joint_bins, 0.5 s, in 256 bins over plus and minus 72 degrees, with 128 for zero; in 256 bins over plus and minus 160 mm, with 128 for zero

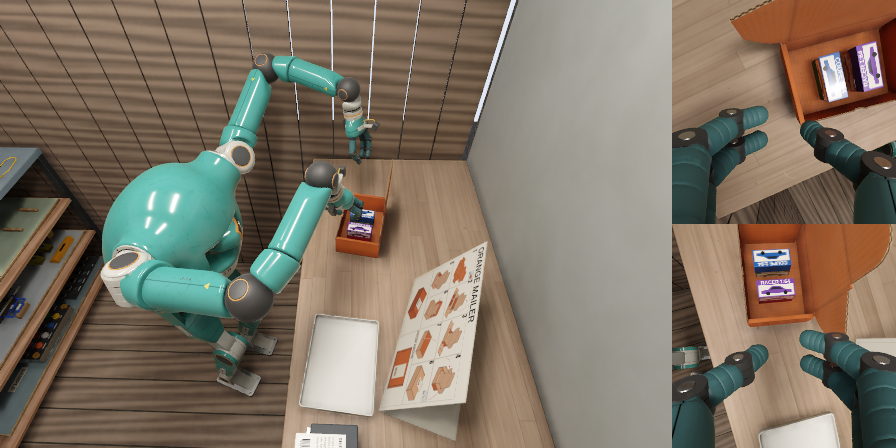R joints 123 31 -61 87 -82 79 -99, 461 153 270, 11 44 -89, 99 5 15, 25, tips 0 -22 145, 12 21 146, -12 21 146. L joints 61 124 -36 109 -60 73 -87, 419 458 224, 24 -7 -97, -19 -98 2, 26, tips 0 22 145, 12 -21 146, -12 -21 146. Torso joints 420. Base. Camera 668 -524 1030, -22 62 -75, 95 32 -1

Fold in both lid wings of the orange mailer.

124 115 125 89 126 126 97 52 128 128 128 128 128 128 128 128 128 135 113 124 105 134 133 57 53 128 128 128 128 128 128 128 128 128 128 128 128 128
